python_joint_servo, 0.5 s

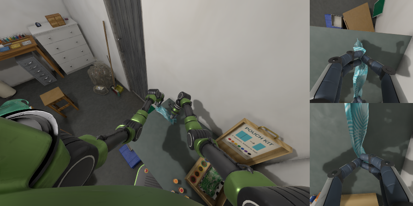R joints -13 32 51 30 -110 51, 579 -53 145, 0 0 -100, 82 -57 0, 0, tips 0 -7 144, 12 6 145, -12 5 144. L joints -9 28 58 21 -51 146, 683 100 145, 0 0 -100, 82 -57 0, 0, tips 0 8 145, 12 -5 144, -12 -6 145. Torso joints 803. Base. Camera 107 16 998, 56 12 -82, 22 -98 0
right.servo_j([-0.227, 0.563, 0.888, 0.526, -1.913, 0.891])
right.gripper.move(0.000)
right.move_thumb(0.000, -0.007, 0.144)
right.move_index(0.012, 0.006, 0.145)
right.move_middle(-0.012, 0.005, 0.144)
left.servo_j([-0.149, 0.485, 1.019, 0.368, -0.892, 2.541])
left.gripper.move(0.000)
left.move_thumb(0.000, 0.008, 0.145)
left.move_index(0.012, -0.005, 0.144)
left.move_middle(-0.012, -0.006, 0.145)
torso.move(0.803)
base.move(0.000, 0.000, 0.000)

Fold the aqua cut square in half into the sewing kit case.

right.servo_j([-0.227, 0.567, 0.863, 0.522, -1.894, 0.879])
right.move_index(0.012, 0.004, 0.144)
right.move_middle(-0.012, 0.004, 0.144)
left.servo_j([-0.149, 0.491, 0.993, 0.373, -0.875, 2.533])
left.move_thumb(0.000, 0.006, 0.144)
left.move_index(0.012, -0.004, 0.144)
left.move_middle(-0.012, -0.004, 0.144)
torso.move(0.820)
